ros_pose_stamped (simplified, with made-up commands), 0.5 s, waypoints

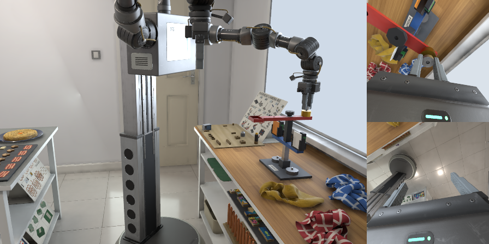R 459 -420 558, 0 0 -100, 48 -88 0, 110. L 693 259 320, 0 -1 -100, 46 89 -1, 27. Base. Camera 905 -1287 629, -48 84 -26, 86 50 0
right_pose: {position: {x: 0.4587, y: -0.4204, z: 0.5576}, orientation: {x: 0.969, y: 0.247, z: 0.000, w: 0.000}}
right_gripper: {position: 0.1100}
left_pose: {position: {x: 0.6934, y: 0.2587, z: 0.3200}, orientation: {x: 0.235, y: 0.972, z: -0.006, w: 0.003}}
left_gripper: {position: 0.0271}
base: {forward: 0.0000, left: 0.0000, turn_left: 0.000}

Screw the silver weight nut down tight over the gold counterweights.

right_pose: {position: {x: 0.4593, y: -0.4202, z: 0.5577}, orientation: {x: 0.969, y: 0.247, z: 0.000, w: 0.001}}
left_pose: {position: {x: 0.6934, y: 0.2592, z: 0.3177}, orientation: {x: 0.600, y: 0.800, z: -0.004, w: 0.006}}
left_gripper: {position: 0.0000}
